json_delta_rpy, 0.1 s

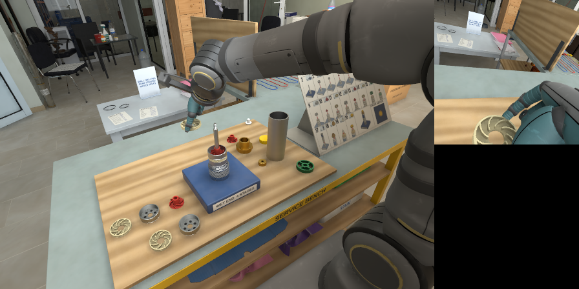R 493 116 1005, 27 32 -91, 76 -64 0, 31, tips 13 8 105, 13 67 105, 5 37 53. Base. Camera 7 295 1273, 74 -37 -56, -49 -87 -7

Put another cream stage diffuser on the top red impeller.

{"arm": {"position": {"x": -5.8, "y": -9.2, "z": 0.9}, "rotation": {"roll": 0.1, "pitch": -0.3, "yaw": -0.5}, "grip": 0.19}}
